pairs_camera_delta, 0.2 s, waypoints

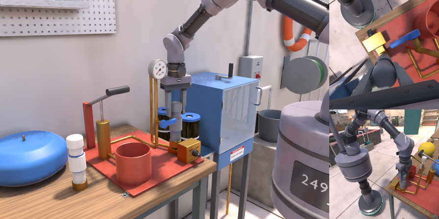R 43 10 1044, 0 95 30, -89 14 -43, 49. Camera 499, 0 -95 -30

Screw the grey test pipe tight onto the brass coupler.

position x=+0 y=-2 z=-1 rotation rx=+0.0 ry=+1.0 rz=+0.3 grip=+23
